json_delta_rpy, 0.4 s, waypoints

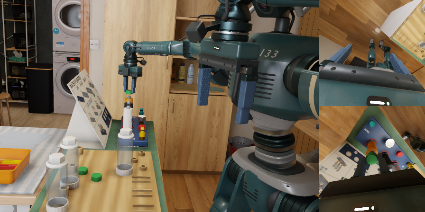R 176 -755 190, 0 0 -100, -56 83 0, 33. L 362 207 374, 0 0 -100, 0 -100 0, 110. Base. Camera 713 658 515, -43 -87 -25, -90 43 7

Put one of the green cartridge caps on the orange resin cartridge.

{"right": {"position": {"x": -0.1, "y": 0.1, "z": -11.6}, "grip": 0.25}, "left": {"position": {"x": 0.0, "y": 0.0, "z": -0.5}}, "base": {"forward": -0.2, "left": -0.2, "turn_left": 0.0}}
